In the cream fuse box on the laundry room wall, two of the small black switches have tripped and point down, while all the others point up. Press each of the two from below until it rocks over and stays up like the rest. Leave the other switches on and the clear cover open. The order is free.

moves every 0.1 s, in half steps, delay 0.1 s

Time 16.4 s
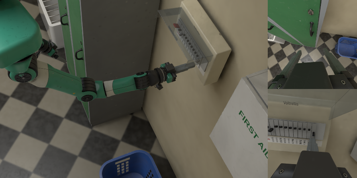C558 R590831490592502539539500408000e472832453 L425936573538588529561500421080e358854522

R514490503500500502500
R506484502
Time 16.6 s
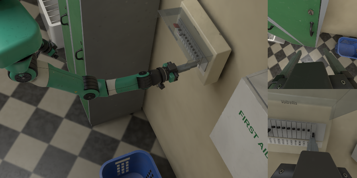C558 R592830490592502539539500408000e475829454 L425936573538588529561500421080e358854522

R500478500
R498474500
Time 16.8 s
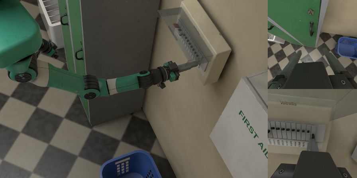C558 R592829490592502539539500408000e475828454 L425936573538588529561500421080e358854522

R496470498
R498470498
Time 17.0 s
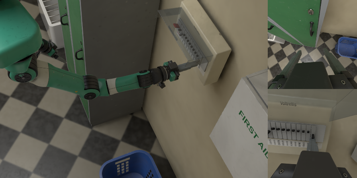C558 R592829490592504539539500408000e475828454 L424936573538588529561500421080e358854522

hold
hold
